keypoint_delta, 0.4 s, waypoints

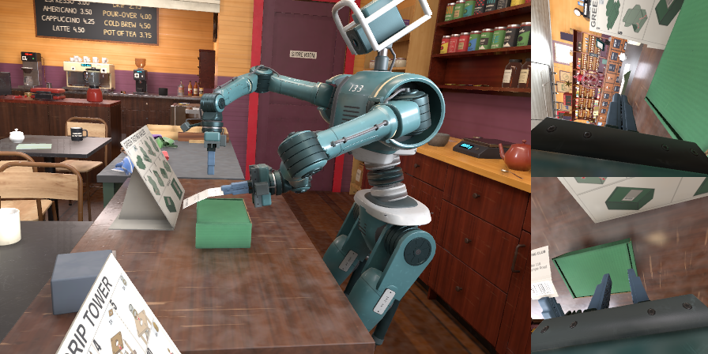R -156 288 1236, 1 99 -12, -15 12 98, 30. L -92 301 1064, -97 15 -18, 14 99 2, 0. Base. Camera 462, 1 24 97, 100 -6 0

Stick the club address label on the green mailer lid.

R500500500501499499500499499 L531515577499497506500506506 B500500500
